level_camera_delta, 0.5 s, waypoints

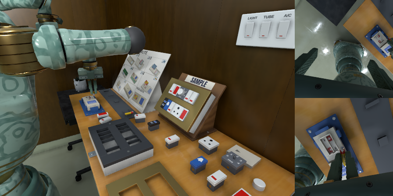R -275 276 755, 1 100 1, 96 -1 29, 9. L -488 72 836, 0 100 0, 87 0 -50, 110. Base. Camera 350, 0 38 92, 100 0 0

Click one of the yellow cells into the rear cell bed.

R471516514500475501497 L500500500 B500500500
